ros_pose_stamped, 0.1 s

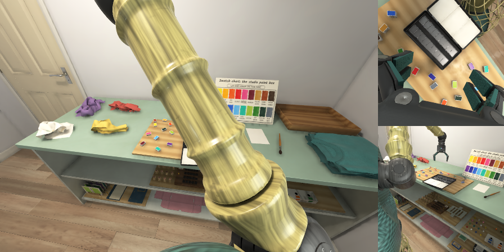R 641 -492 168, -33 7 -94, 22 97 -1, 112. Base. Head -40 36. Camera 117 -56 572, 62 -52 -59, -64 -77 0
pose: {position: {x: 0.6411, y: -0.4922, z: 0.1679}, orientation: {x: -0.111, y: -0.979, z: -0.016, w: 0.171}}
gripper: {position: 0.1119}
base: {forward: 0.0000, left: 0.0000, turn_left: 0.000}
head: {pan: -0.697, tilt: 0.628}

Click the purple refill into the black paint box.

pose: {position: {x: 0.6404, y: -0.4906, z: 0.1665}, orientation: {x: -0.115, y: -0.978, z: -0.017, w: 0.171}}
gripper: {position: 0.0969}
